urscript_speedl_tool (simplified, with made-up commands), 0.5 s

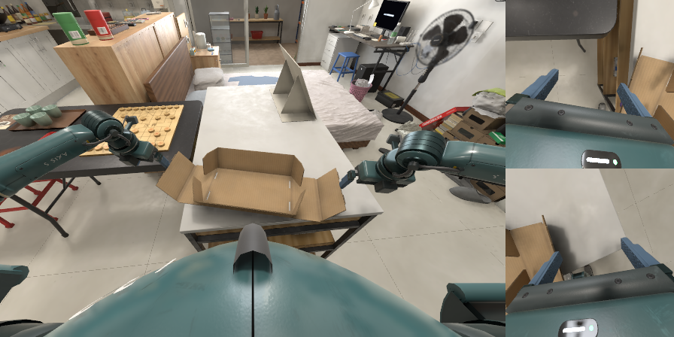R 336 417 304, 7 95 29, 99 -3 -15, 109. L -356 431 412, 2 95 31, 99 3 -15, 109. Base. Head 0 48. Camera 505, 0 74 67, 100 0 0

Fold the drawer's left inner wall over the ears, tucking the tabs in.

right: speedl(in_tool([0.014, -0.050, -0.047, 0.11, 0.00, 0.03]), a=5)
right: rq_move(0)
left: speedl(in_tool([0.022, 0.051, -0.065, -0.12, 0.00, -0.04]), a=5)
left: rq_move(0)
set_base([0.000, 0.000, 0.000])
set_head([0.00, 0.00])
